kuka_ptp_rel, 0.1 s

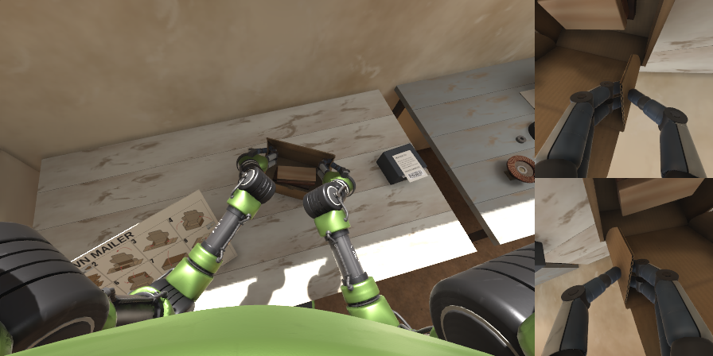R joints -20 -18 116 -53 -74 -35, 509 -189 164, 83 4 -55, 8 98 19, 0, tips 0 -11 143, 12 5 146, -12 4 143. L joints -33 -6 105 -46 -64 -46, 556 6 161, 72 -42 -55, 38 91 -19, 0, tips 0 13 143, 12 -4 145, -12 -3 144. Torso joints 737. Base. Camera 92 1 902, 44 1 -90, 2 -100 0

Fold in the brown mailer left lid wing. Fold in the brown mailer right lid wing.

R: PTP_REL {A1 -0.92, A2 -0.90, A3 -1.05, A4 -2.06, A5 0.93, A6 3.40}
L: PTP_REL {A1 -0.53, A2 -1.06, A3 -0.81, A4 -2.61, A5 1.70, A6 3.45}
